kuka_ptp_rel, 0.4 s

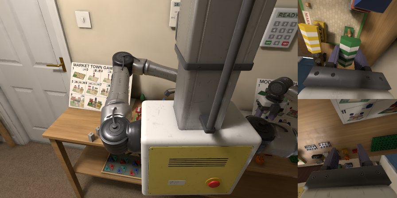R joints 100 103 -86 134 98 -101 42, 273 -468 148, 0 0 -100, -19 -98 0, 51. L joints 107 7 -96 114 -76 80 4, 347 -72 143, 0 1 -100, 98 -19 0, 41. Torso joints 424. Base. Camera -351 141 676, 83 -3 -56, -2 -100 1

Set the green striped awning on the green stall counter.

R: PTP_REL {A1 0.01, A2 0.02, A3 0.02, A4 -0.03, A5 0.00, A6 -0.04, A7 -0.05}
L: PTP_REL {A1 -1.52, A2 -0.84, A3 -1.56, A4 -0.37, A5 -2.06, A6 -1.15, A7 0.44}
L: GRIP(33.0)
